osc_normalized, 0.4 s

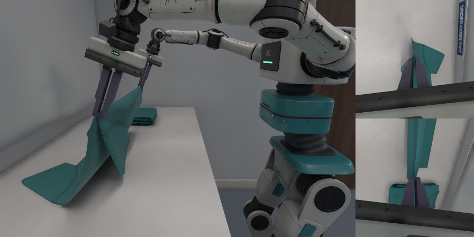R 684 -291 265, 35 1 -94, 94 3 35, 4. L 654 334 266, 36 1 -93, 93 4 36, 8. Base. Camera 432 874 399, 5 -96 -26, -100 -5 1

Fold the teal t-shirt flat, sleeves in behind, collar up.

[0.042, -0.004, 0.070, 0.002, -0.031, 0.002, 0.96, 0.042, 0.001, 0.063, 0.012, -0.034, 0.007, 0.87, 0.000, 0.000, 0.000]
